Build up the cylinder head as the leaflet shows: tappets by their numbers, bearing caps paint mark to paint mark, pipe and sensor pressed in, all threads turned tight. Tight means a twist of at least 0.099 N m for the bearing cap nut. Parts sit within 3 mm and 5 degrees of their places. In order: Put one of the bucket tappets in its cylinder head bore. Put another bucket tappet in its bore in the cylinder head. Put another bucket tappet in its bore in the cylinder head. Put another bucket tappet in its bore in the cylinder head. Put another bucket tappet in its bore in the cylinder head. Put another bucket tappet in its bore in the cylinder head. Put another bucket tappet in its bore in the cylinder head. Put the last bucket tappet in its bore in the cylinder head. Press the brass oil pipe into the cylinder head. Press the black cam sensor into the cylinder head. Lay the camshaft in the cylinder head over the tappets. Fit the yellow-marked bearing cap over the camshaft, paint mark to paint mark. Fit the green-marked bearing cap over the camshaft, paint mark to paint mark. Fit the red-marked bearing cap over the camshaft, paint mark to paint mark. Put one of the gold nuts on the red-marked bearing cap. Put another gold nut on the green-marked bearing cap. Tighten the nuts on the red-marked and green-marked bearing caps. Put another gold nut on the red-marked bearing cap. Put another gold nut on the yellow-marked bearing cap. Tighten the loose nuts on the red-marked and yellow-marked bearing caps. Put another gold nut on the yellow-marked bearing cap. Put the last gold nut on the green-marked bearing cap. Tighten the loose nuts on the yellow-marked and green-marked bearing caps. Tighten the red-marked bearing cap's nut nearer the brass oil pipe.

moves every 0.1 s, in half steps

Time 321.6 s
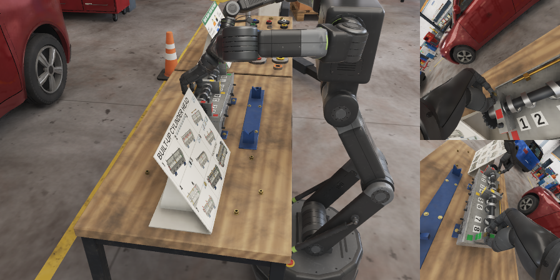C533 R513671674501600500452501412001t514536624i517558625m507545563r490542556l478542551e595602716 L481671581500600499600500493001t517464624i516441625m507455563r490458556l478459551e520593505

R500498500500576500500 L500498500500564500500
R501496498500570500500 L500498500502558501500
R501496498499564502500 L500498500503554500500
R501498498499562502500 L500498500501554498500e508482483
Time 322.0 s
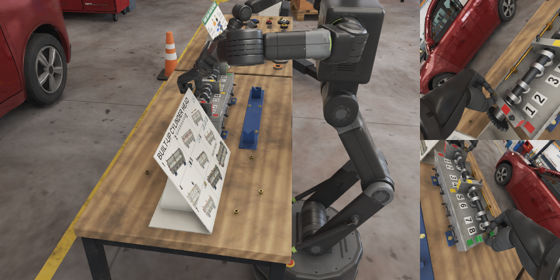C533 R513671674500600500411500454001t514536624i517558625m507545563r490543556l478542551e601599717 L480671581500600499584500446001t517464624i516442625m507455563r490458556l478459551e523593498

R501498498500564500500e504510501 L501498498500554500500e505468497
R501498498500562500500 L503498500500552500500
R501498498500562500500 L500498500500550500500
R501496498500564500500 L500498500502552501500e501534486
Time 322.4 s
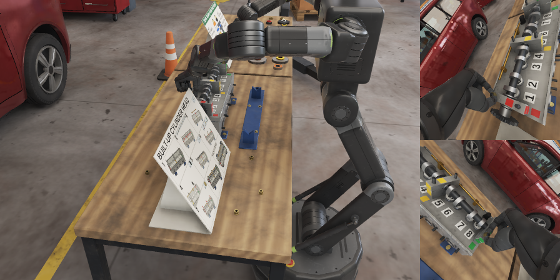C533 R513671674500600499400500498001t514536624i517558625m507545563r490543556l478542551e601601717 L480671581500600499557499418001t517464624i516442624m507455563r490458556l478459551e523588498

R501496498500564500500 L502498501502554501500
R501498498501566498500 L503498500500556500500
R501498498501570498500e443498485 L503498500500560500500e500592497
R501498498501584498500t506518494 L503498500501572498500
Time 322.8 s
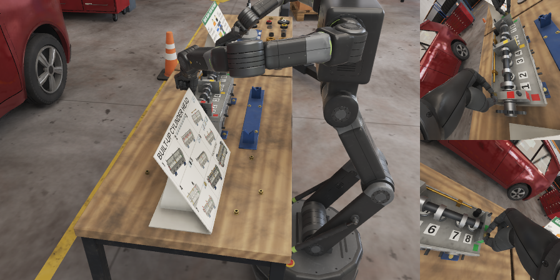C533 R513671674500600499411500545001t514536624i517558625m507545563r490543556l478542551e593602715 L480671582499600499519499402001t518466624i516443624m507455563r490458556l478459551e523602495

R501498498501598498500 L503498497501584498500
R503498500501606498500 L503498500500592500500
R503498500501608498500e412512453 L504498501500594500500
R503498500501610498500 L506498499500594500500
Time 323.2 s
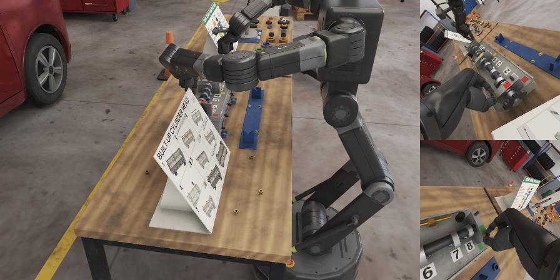C533 R513671674499600499465500594001t516536624i517558625m507545563r490543556l478542551e575605707 L480671582499600500457500410001t519465624i516442624m507455563r490458556l478459551e520612507

R503498500500604497500e431506449 L506498499498588499500e483498604
R503498500500588497500e444484458 L506498499498576499500t498485494r500499500l500499500
R503498500500568497500e456472465 L506498499498558499500
R503496500501538498500 L504498498497532500500
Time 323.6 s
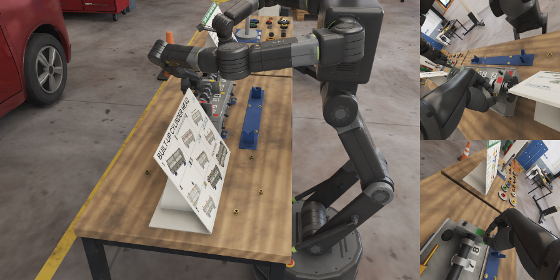C533 R513671674499600500528500596001t515536624i517558625m507545563r490543556l478542551e564603698 L480671582500600501416501446001t518465624i516442624m507455563r490458556l478458551e518612525

R503496500501514498500 L504496498497512500500
hold
L504498498
hold
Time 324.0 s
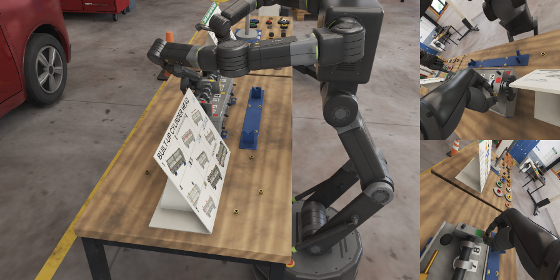C533 R513671674500600500534500594001t516536625i517558625m507545563r490543556l478542551e563602697 L480671582500600501413500450001t517465624i516442624m507455563r490457556l478458551e518611528

R503498500
L506498499
hold
hold
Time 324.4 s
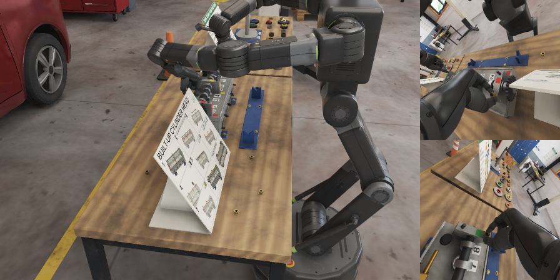C533 R513671674500600500534500594001t516536625i517558625m507545563r490543556l478542551e563602697 L480671582500600500413500450001t517465624i516443624m507455563r490457556l478458551e517611527

R503498500500498500500t503513496i501489496e497492497 L506498499500498500500t500489497i502509497
R503498500500490500500t501504499i500497499e497480497 L504498498500490500500t500497499i501503499
R503496500500454500500t500499500i500501500 L504498498500454500500t500501500i500499500
R502496501500416500500t500499500i500501500 L503498500500416500500t500501500i499498500
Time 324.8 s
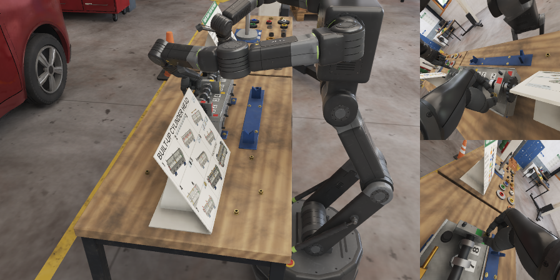C533 R513671674500600500520500598003t516534625i516559625m507545563r490543556l478542551e564599699 L480671582500600500422500438003t517467624i516442624m507455563r490457556l478458551e518611522

R503498500500400500500t500499500i500502500e551478539 L503498497500398500500
R501498498500396500500t500499500i500502500 L503498497500396500500e523488392
R501498498500402500500t499499499i500503500 L503498497502402501500
R503496500499408502500t499499499i500502500 L501496498502408501500t501499499e520464434
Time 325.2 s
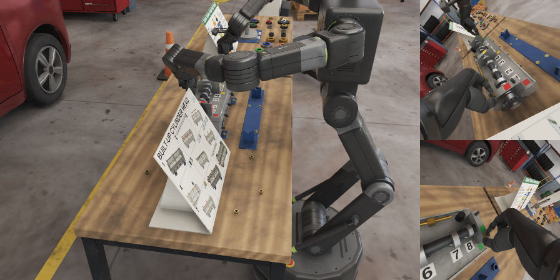C533 R513671674501600500449500586006t516532625i516562625m507545563r490543556l478542551e577596708 L481671581500600499484499401005t517468624i516440625m507455563r490457556l478458551e522610500

R500496500499420502500t499498500i499500500m500499503r500498502l500499502 L500496500503418500500
R498498499499430502500i499500500m500498504r500499504l501497503 L498498499502430501500e509450473
R500500497500438500500m500499507r500498507l501498505 L503502497502440501500i500501500
R501496498499442502500m500500504l500499503 L503498497502442501500t500499500
